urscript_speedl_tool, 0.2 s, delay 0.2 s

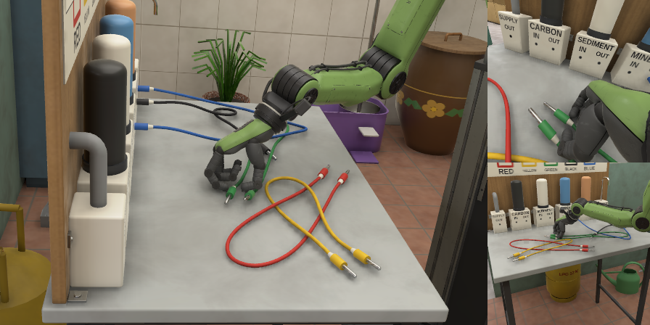R 32 539 1050, 4 94 -35, -99 0 -11, 11, tips 17 28 107, 18 65 108, 6 43 74, -10 40 66. Base. Camera 1317, 4 41 91, 100 -9 0

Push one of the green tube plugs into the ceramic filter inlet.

speedl(in_tool([0.000, 0.000, 0.000, 0.00, 0.00, 0.00]), a=5)
rq_move(247)
set_thumb([0.000, 0.000, 0.000])
set_index([0.000, -0.015, 0.000])
set_middle([0.000, 0.000, 0.000])
set_ring([0.000, 0.000, 0.000])
set_base([0.000, 0.000, 0.00])
